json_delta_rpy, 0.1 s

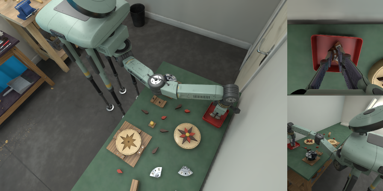R 908 -41 34, 1 0 -100, -2 -100 0, 17. Base. Camera 824 -537 996, -33 36 -87, 85 52 -11

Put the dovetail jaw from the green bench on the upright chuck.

{"arm": {"position": {"x": 0.0, "y": 0.0, "z": 3.0}}}
